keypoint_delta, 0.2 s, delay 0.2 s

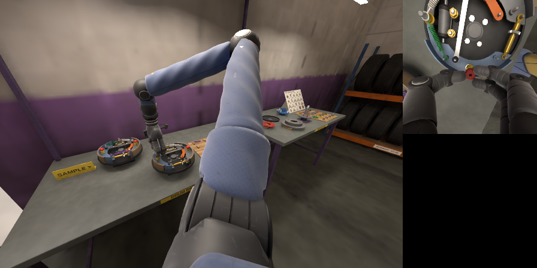R -249 442 630, 1 100 0, 64 0 -77, 12, tips 0 -19 159, 15 16 160, -15 15 161. Base. Head -76 27. Camera 578, 0 46 89, 100 0 0

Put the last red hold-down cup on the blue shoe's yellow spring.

R494506500506500488491499506t500505498i500495498m500496498 B500500500
